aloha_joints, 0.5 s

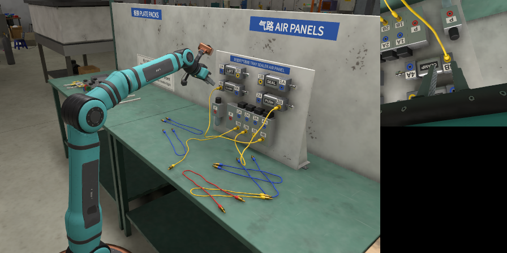R joints -37 3 81 -17 47 21, 719 440 1184, 72 28 -63, -37 93 0, 28. Base. Camera 214 -944 1597, 25 88 -41, 96 -28 0
[-0.648, 0.057, 1.417, -0.290, 0.819, 0.375, 0.26, 0.000, 0.000, 0.000]

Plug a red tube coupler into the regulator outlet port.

[-0.608, -0.175, 1.629, -0.245, 0.828, 0.314, 0.26, 0.000, 0.000, 0.000]
